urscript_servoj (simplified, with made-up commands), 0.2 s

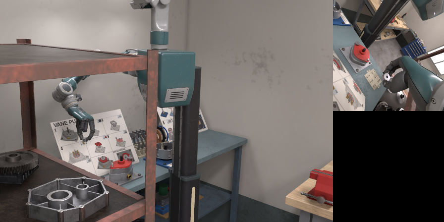R joints 81 80 -106 122 120 -65 -104, 302 -202 221, 7 14 -99, -63 77 7, 17, tips 16 31 124, 24 63 125, 7 63 125, -10 43 56, -22 41 51. Torso joints 899. Base. Camera 805 1282 706, -51 -83 -23, -85 52 3
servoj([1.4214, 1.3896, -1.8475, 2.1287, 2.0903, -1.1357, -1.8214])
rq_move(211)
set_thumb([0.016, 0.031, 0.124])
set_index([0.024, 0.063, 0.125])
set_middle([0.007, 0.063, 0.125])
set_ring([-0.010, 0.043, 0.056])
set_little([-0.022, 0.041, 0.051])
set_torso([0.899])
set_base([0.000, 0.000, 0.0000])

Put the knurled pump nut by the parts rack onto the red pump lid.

servoj([1.3417, 1.3990, -1.8872, 2.2401, 1.9717, -1.0709, -1.8145])
rq_move(249)
set_thumb([0.017, 0.051, 0.118])
set_index([0.022, 0.053, 0.122])
set_middle([0.006, 0.054, 0.121])
set_ring([-0.010, 0.042, 0.056])
set_little([-0.021, 0.041, 0.052])
